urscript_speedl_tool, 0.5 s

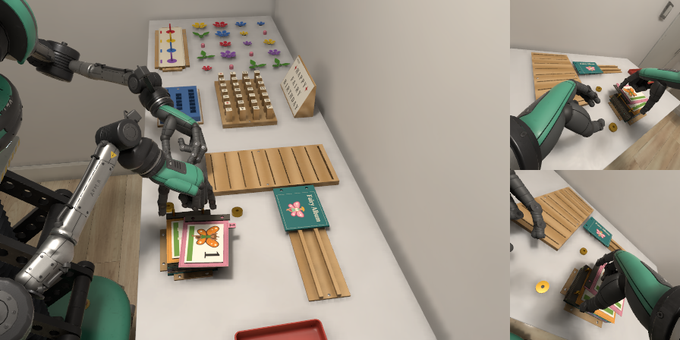R -124 647 693, 0 100 0, 98 0 18, 60, tips 15 -4 125, 15 98 126, 6 44 75, -10 40 66, -21 39 59. L -156 638 840, -3 57 -82, -100 -1 3, 33, tips 15 -23 124, 24 -71 126, 7 -71 125, -10 -41 66, -22 -39 60. Base. Camera 719, 1 62 78, 100 -2 0

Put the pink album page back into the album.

speedl(in_tool([-0.054, 0.071, -0.010, 0.01, 0.01, -1.13]), a=5) # right
rq_move(96) # right
set_thumb([0.000, 0.000, 0.000]) # right
set_index([0.000, 0.000, 0.000]) # right
set_middle([0.000, 0.000, 0.000]) # right
set_ring([0.000, 0.000, 0.000]) # right
set_little([0.000, 0.000, 0.000]) # right
speedl(in_tool([0.000, 0.000, 0.000, 0.00, 0.00, 0.00]), a=5) # left
rq_move(166) # left
set_thumb([0.000, 0.000, 0.000]) # left
set_index([0.000, 0.000, 0.000]) # left
set_middle([0.000, 0.000, 0.000]) # left
set_ring([0.000, 0.000, 0.000]) # left
set_little([0.000, 0.000, 0.000]) # left
set_base([0.000, 0.000, 0.000])
